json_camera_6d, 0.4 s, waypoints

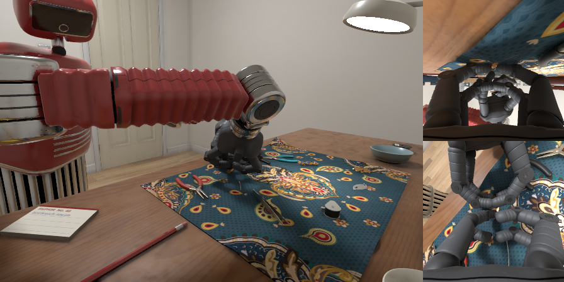R 47 61 572, -12 58 80, 97 23 -2, 0, tips 1 0 147, 18 11 108, -18 11 108, -18 -11 108. L 51 58 593, -5 78 -62, 100 3 -4, 6, tips 19 11 131, 18 -11 131, -18 -5 131, -18 5 131. Camera 222, 2 -97 -25
{"right": {"position": [0.047, 0.061, 0.572], "rotation": [0.192, -0.780, 0.596, 0.974, 0.226, -0.018], "gripper": 0.000, "thumb": [0.001, 0.000, 0.147], "index": [0.018, 0.011, 0.108], "middle": [-0.018, 0.011, 0.108], "ring": [-0.018, -0.011, 0.108]}, "left": {"position": [0.051, 0.058, 0.593], "rotation": [0.009, 0.622, 0.783, 0.999, 0.031, -0.036], "gripper": 0.006, "thumb": [0.019, 0.011, 0.131], "index": [0.018, -0.011, 0.131], "middle": [-0.018, -0.005, 0.131], "ring": [-0.018, 0.005, 0.131]}}

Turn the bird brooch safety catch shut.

{"right": {"position": [0.048, 0.063, 0.572], "rotation": [0.186, -0.779, 0.599, 0.972, 0.234, 0.002], "gripper": 0.000, "thumb": [0.000, 0.002, 0.146], "index": [0.018, 0.012, 0.109], "middle": [-0.018, 0.011, 0.109], "ring": [-0.018, -0.011, 0.108]}, "left": {"position": [0.051, 0.059, 0.593], "rotation": [0.009, 0.622, 0.783, 0.999, 0.032, -0.037], "gripper": 0.000, "thumb": [0.018, 0.003, 0.125], "index": [0.018, 0.004, 0.122], "middle": [-0.018, 0.011, 0.122], "ring": [-0.018, -0.010, 0.121]}}
